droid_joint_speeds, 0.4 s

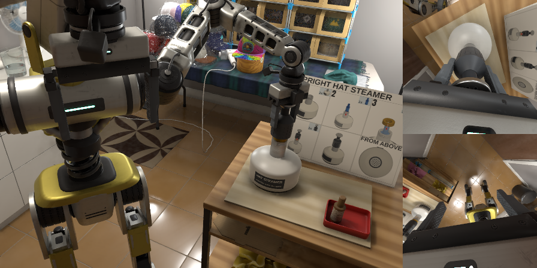R joints 143 -3 -110 53 144 -107 54, 403 24 494, 0 0 -100, 0 -100 0, 110. L joints 50 139 -69 111 115 -74 158, 136 569 231, 0 0 -100, -6 100 0, 61. Torso joints 480. Base. Camera 824 -39 735, -76 37 -54, 42 91 3

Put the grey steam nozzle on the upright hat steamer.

[0.00, 0.00, 0.00, 0.00, 0.00, 0.00, 0.00, 0.00, 0.00, -0.05, -0.11, 0.02, -0.06, 0.11, 0.02, 0.54, 0.000, 0.000, 0.000, 0.000]
